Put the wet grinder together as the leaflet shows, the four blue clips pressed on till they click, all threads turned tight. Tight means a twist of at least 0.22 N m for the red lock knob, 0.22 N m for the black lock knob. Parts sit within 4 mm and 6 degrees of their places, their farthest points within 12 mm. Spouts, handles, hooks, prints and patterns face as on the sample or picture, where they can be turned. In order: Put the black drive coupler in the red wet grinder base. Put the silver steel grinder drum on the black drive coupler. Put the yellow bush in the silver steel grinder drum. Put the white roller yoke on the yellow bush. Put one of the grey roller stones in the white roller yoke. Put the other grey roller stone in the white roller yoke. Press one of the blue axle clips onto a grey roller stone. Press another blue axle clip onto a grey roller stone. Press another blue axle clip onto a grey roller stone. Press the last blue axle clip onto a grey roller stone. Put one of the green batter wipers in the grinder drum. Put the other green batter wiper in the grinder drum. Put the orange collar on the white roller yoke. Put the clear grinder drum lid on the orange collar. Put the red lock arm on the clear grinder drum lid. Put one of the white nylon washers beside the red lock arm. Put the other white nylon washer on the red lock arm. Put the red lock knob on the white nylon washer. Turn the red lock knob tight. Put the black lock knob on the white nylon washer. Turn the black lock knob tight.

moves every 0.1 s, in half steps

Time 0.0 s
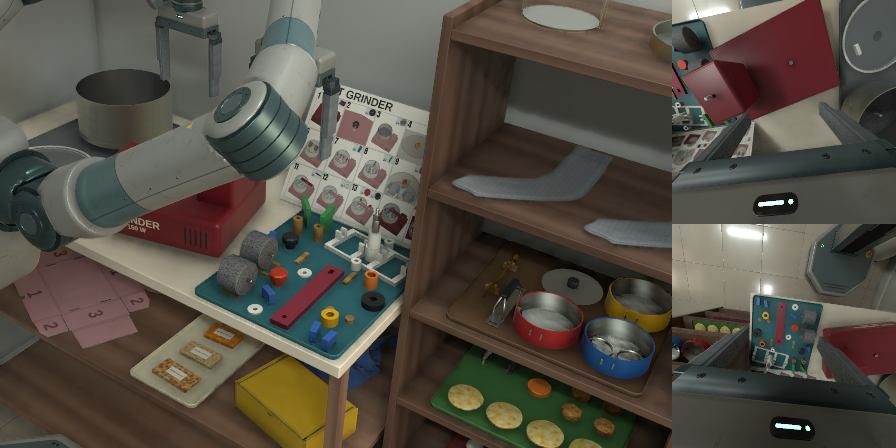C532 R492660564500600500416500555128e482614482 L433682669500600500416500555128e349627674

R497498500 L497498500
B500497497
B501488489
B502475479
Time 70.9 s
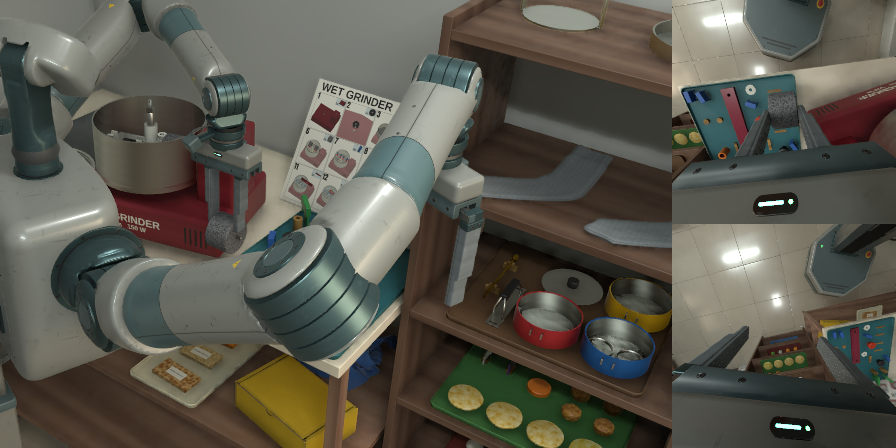C532 R538660474500600500441500581128e500614401 L462716586500600500414500552050e412629652

L421384541500494500500e384452521
L424384543500492500500e385458516
L424384543500492500500e383462511
L424384543500492500500e384468508
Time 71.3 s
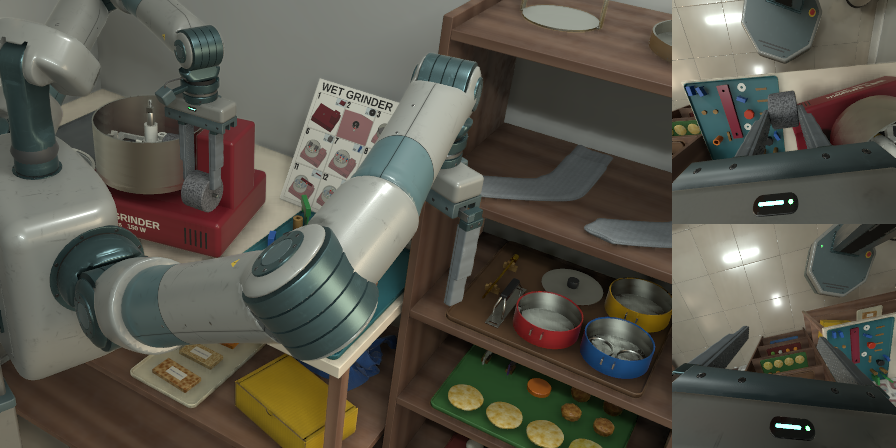C532 R538660474500600500441500581128e500614401 L448695594500600500412500548050e392622656

L420386544500492500500e387476505
L419390546500492500500e389486504
L415406559500492500500e384504510
L410426573500492500500e380524514
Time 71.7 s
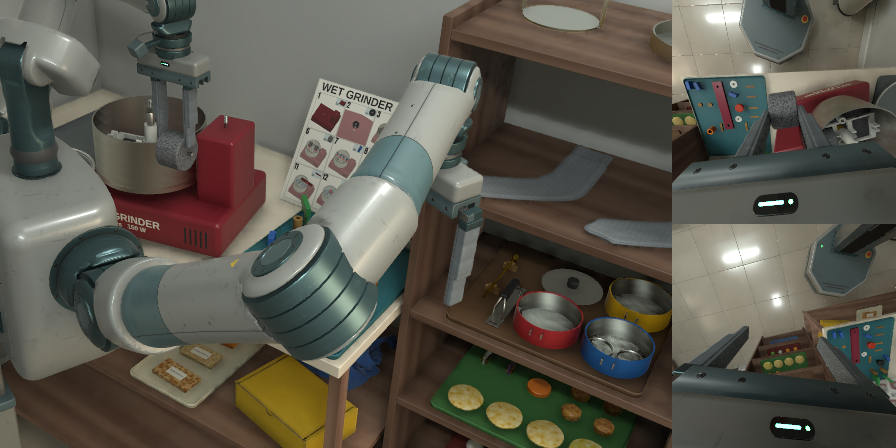C532 R538660474500600500441500581128e500614401 L435679602500600500410501544050e373619657

L404454588500492500500e375548520
L404474599500492500500e373564520
L402490604501492502500e377576519
L404494605501492502500e383578513
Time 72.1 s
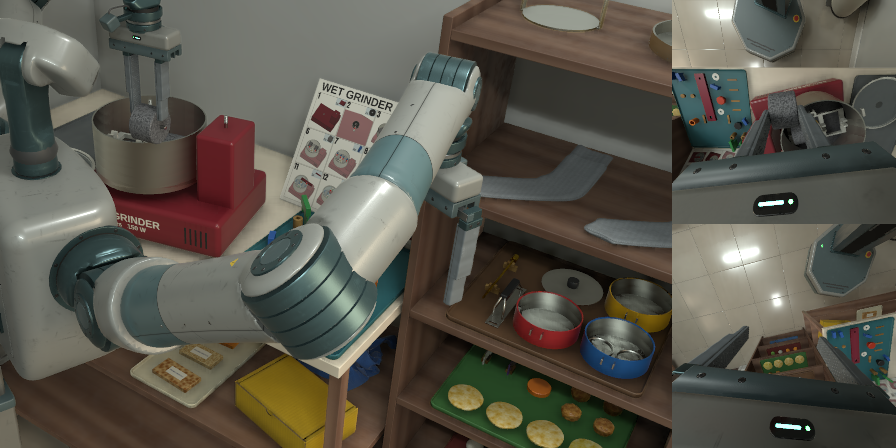C532 R538660474500600500441500581128e500614401 L420675618500600499408501540050e352628660

L404496605e388584509
L406498604502492499500e396584501
L409504607502492499500e403586497
L416514609503492501500e414580493
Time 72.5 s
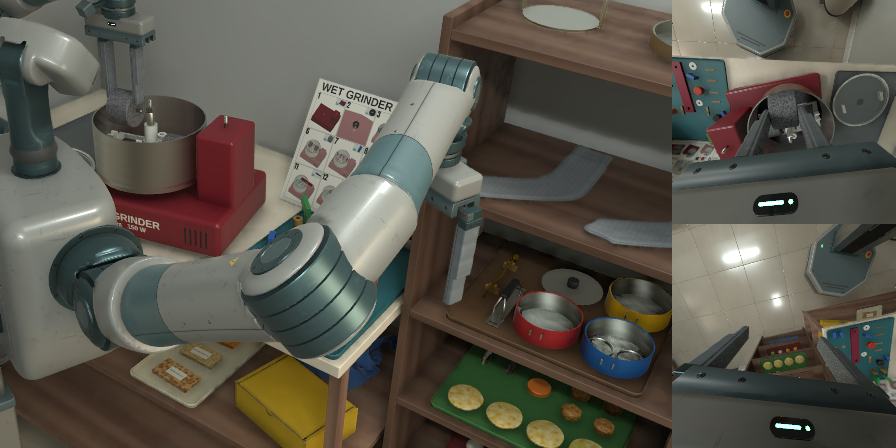C532 R538660474500600500441500581128e500614401 L405675636501600500407501536050e334642661

L438536610501492502500e429576492
L462558605501492502500
L485572595501492502500
L499572579
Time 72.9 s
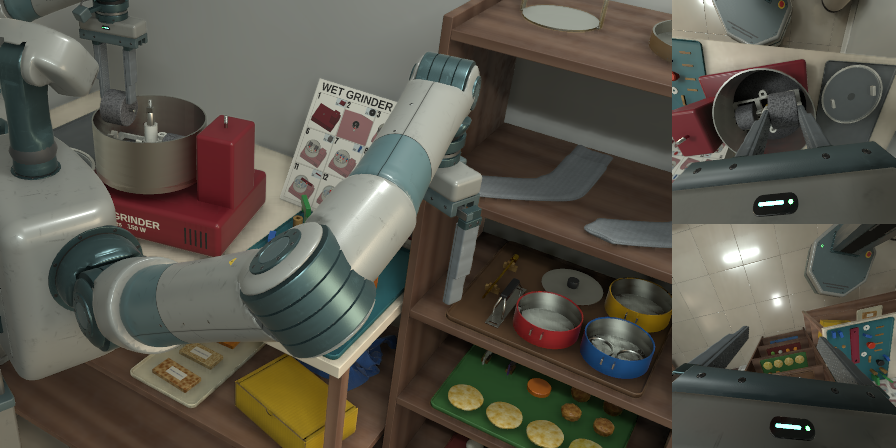C532 R538660474500600500441500581128e500614401 L399685653500600499405500532050e324655660

L504558558500496500500
L504540539502496499500
L502520523
hold
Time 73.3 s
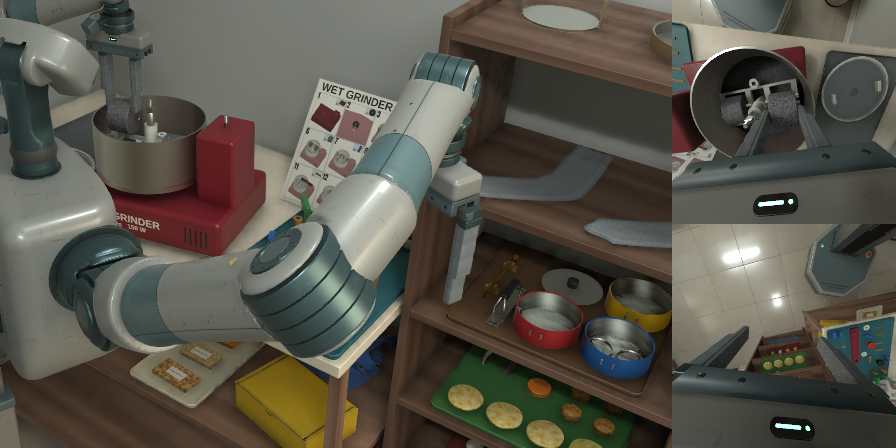C532 R538660474500600500441500581128e500614401 L399692660500600500405500530050e322659660

hold
L499496498500500500500
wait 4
L501494496
hold
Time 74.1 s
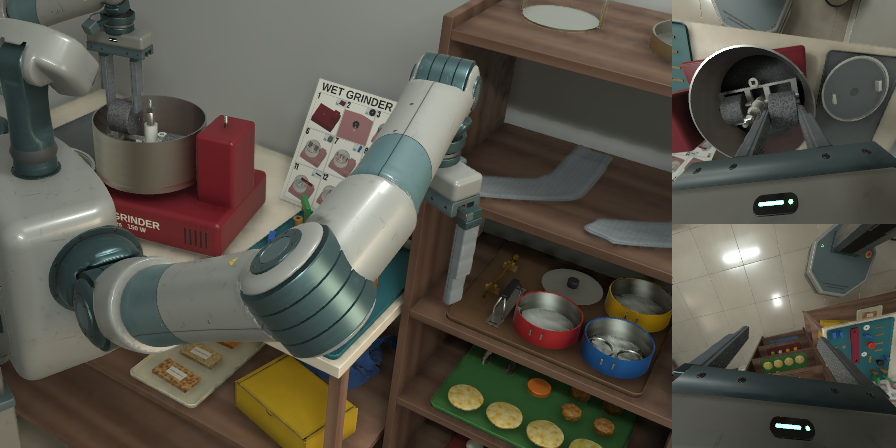C532 R538660474500600500441500581128e500614401 L400693660500600500405500530050e322659660

hold
hold
L499494496
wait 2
L498502494500494500500
L497512492500490500500
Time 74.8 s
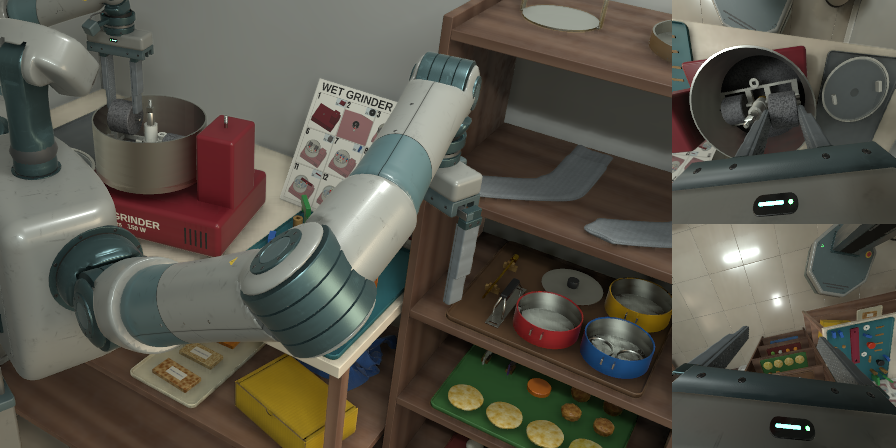C532 R538660474500600500441500581128e500614401 L400693659500600500404500529050e322659660

L497526492500490500500
L498534494
L499538496
L499540496
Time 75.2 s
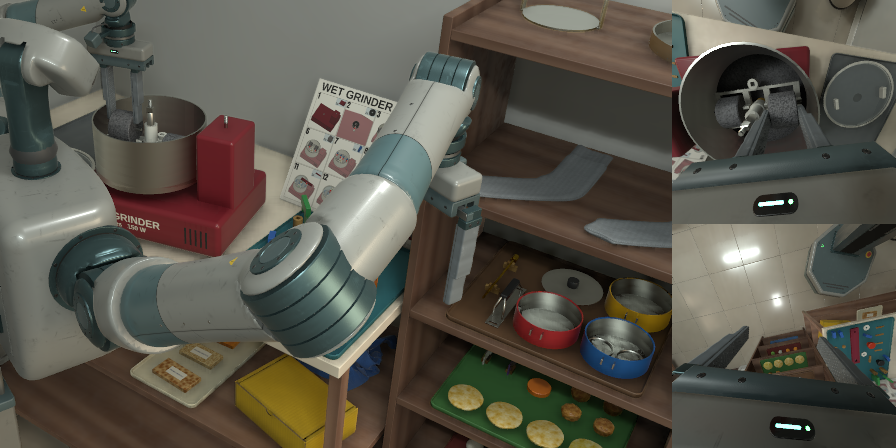C532 R538660474500600500441500581128e500614401 L400699659500600500403500526050e320662659

L499540496
L499540496
L499530498
L497518499
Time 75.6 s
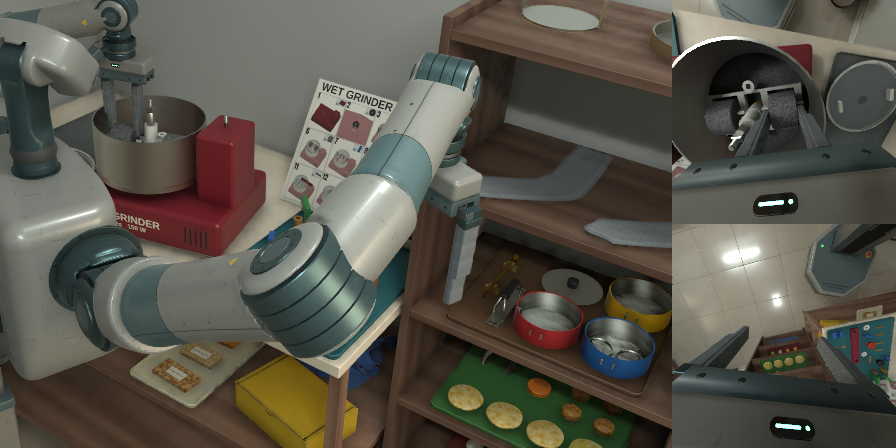C532 R538660474500600500441500581128e500614401 L400706659500600500403500526050e319664659

hold
hold
hold
L499496498
